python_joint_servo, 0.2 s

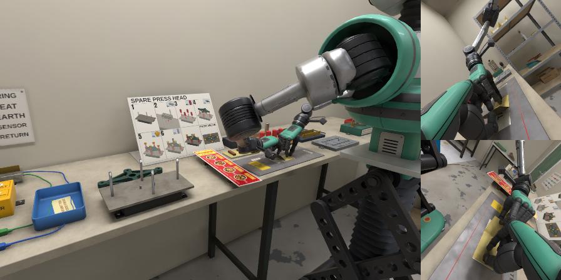R joints 81 49 -111 97 118 -36 -65, 412 -105 20, 0 3 -100, 1 100 3, 0, tips 15 37 124, 16 58 125, 6 43 74, -10 40 66, -22 39 60. L joints 56 39 -92 82 -12 36 60, 415 -30 30, 4 -64 -77, -3 77 -64, 0, tips 17 -36 108, 19 -51 108, 7 -45 62, -10 -43 56, -22 -42 51. Torso joints 325. Base. Camera -263 807 424, 78 -54 -31, -56 -83 3
right.servo_j([1.407, 0.860, -1.929, 1.689, 2.053, -0.631, -1.141])
right.gripper.move(0.000)
right.move_thumb(0.015, 0.037, 0.124)
right.move_index(0.016, 0.058, 0.125)
right.move_middle(0.006, 0.043, 0.074)
right.move_ring(-0.010, 0.040, 0.066)
right.move_little(-0.022, 0.039, 0.060)
left.servo_j([0.973, 0.673, -1.606, 1.435, -0.206, 0.633, 1.055])
left.gripper.move(0.000)
left.move_thumb(0.017, -0.036, 0.108)
left.move_index(0.019, -0.051, 0.108)
left.move_middle(0.007, -0.045, 0.062)
left.move_ring(-0.010, -0.043, 0.056)
left.move_little(-0.022, -0.042, 0.051)
torso.move(0.325)
base.move(0.000, 0.000, 0.000)

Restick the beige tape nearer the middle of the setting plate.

right.servo_j([1.396, 0.855, -1.927, 1.679, 2.056, -0.626, -1.151])
right.gripper.move(0.002)
right.move_thumb(0.013, 0.034, 0.125)
right.move_ring(-0.010, 0.040, 0.067)
right.move_little(-0.021, 0.039, 0.060)
left.servo_j([0.975, 0.693, -1.604, 1.445, -0.205, 0.642, 1.056])
left.gripper.move(0.002)
left.move_thumb(0.018, -0.031, 0.106)
left.move_index(0.018, -0.058, 0.108)
left.move_middle(0.006, -0.045, 0.064)
left.move_ring(-0.010, -0.042, 0.057)
left.move_little(-0.022, -0.041, 0.052)
